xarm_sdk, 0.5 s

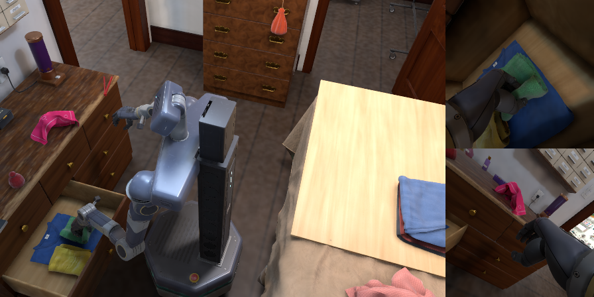R 452 -230 443, 42 4 -91, 90 8 42, 29, tips 15 25 124, 21 69 125, 4 69 125, -13 69 122, -28 71 110. L 499 163 55, -21 0 -98, -98 -1 21, 8, tips 18 -35 124, 21 -59 125, 4 -59 124, -12 -56 121, -28 -58 109. Base. Camera -373 860 1749, 18 -64 -75, -95 -30 4
right.set_servo_cartesian([451.9, -230.1, 442.9, 154.9, 0.1, 95.2])
right.set_gripper_position(257)
right.move_thumb(15.2, 24.8, 124.1)
right.move_index(20.9, 68.7, 125.2)
right.move_middle(3.9, 68.9, 125.1)
right.move_ring(-12.7, 69.4, 121.7)
right.move_little(-27.9, 71.0, 109.6)
left.set_servo_cartesian([499.5, 163.4, 55.5, 168.0, 0.0, -89.4])
left.set_gripper_position(75)
left.move_thumb(17.8, -35.4, 123.9)
left.move_index(21.0, -58.9, 125.0)
left.move_middle(3.9, -58.8, 124.4)
left.move_ring(-12.3, -55.9, 121.4)
left.move_little(-27.7, -58.3, 109.4)
base.move(0.0, 0.0, 0.0)

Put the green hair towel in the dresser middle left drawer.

right.set_servo_cartesian([452.0, -230.1, 442.9, 154.9, 0.1, 95.2])
right.set_gripper_position(253)
right.move_thumb(15.4, 24.7, 124.1)
right.move_index(20.8, 68.3, 125.2)
right.move_middle(4.0, 68.6, 125.1)
right.move_ring(-12.7, 69.1, 121.7)
right.move_little(-27.9, 70.6, 109.6)
left.set_servo_cartesian([487.3, 163.0, 58.0, 164.4, -0.1, -89.4])
left.set_gripper_position(285)
left.move_thumb(14.3, -24.0, 124.5)
left.move_index(21.0, -69.9, 125.6)
left.move_middle(4.0, -69.4, 125.5)
left.move_ring(-12.4, -69.1, 121.4)
left.move_little(-27.7, -71.0, 109.4)
base.move(-0.1, 0.0, 0.0)
